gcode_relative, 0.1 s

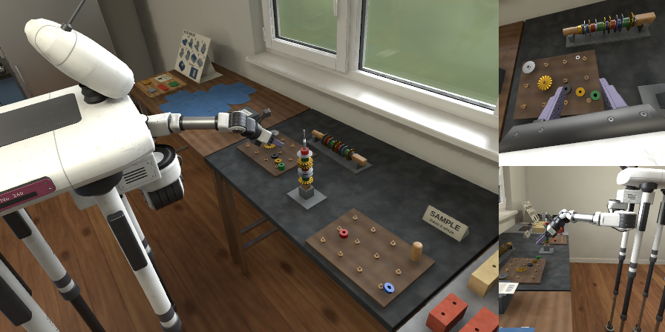R 737 223 143, 69 13 -71, 18 -98 0, 64. Base. Camera 167 -838 902, 31 75 -58, 88 -47 -13

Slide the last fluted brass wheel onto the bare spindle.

G91 G1 X7.4 Y20.7 Z-9.9 A0.0 B0.0 C0.7 S64.2
